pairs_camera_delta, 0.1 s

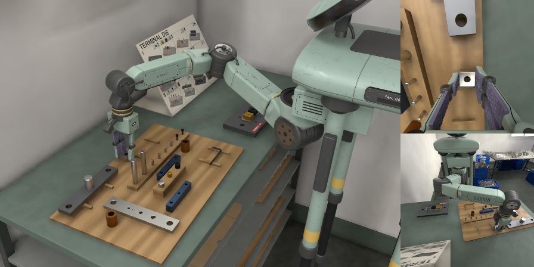R -243 61 1417, -2 85 52, -86 -28 43, 30. Base. Camera 1707, 1 -84 -54

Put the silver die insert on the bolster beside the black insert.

position x=+4 y=-13 z=-6 grip=-12 | base forward=+0 left=+0 turn_left=+0.0
